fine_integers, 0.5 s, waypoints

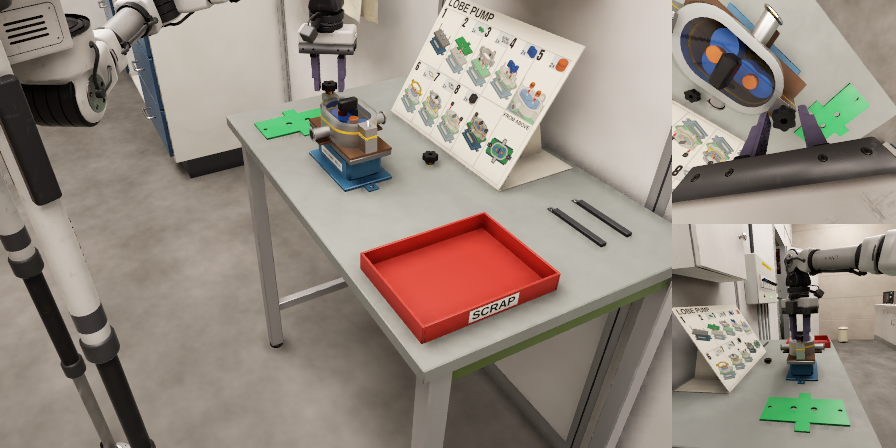R 734 -101 153, 0 0 -100, -57 82 0, 40. Camera -76 -941 633, 56 58 -58, 70 -71 -3
73394,-10059,15265,9304,-29993,20,3959

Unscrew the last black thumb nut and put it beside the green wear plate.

73395,-10052,15271,-5498,-30917,24,0
